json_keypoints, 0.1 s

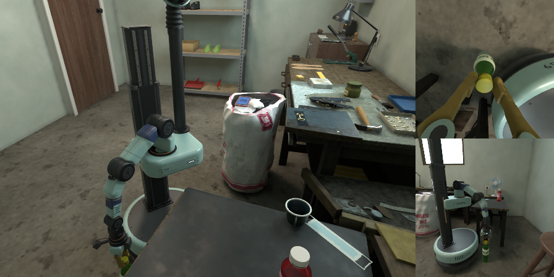R 168 -252 221, 0 0 -100, -83 56 0, 30. Camera 918 -297 1167, -75 45 -49, 51 86 0
{"arm": {"points": [167.9, -252.0, 341.4, 188.8, -265.6, 221.4, 147.5, -237.7, 221.4]}}

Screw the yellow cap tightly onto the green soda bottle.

{"arm": {"points": [167.7, -251.4, 340.2, 184.7, -262.3, 220.2, 151.1, -239.7, 220.2]}}
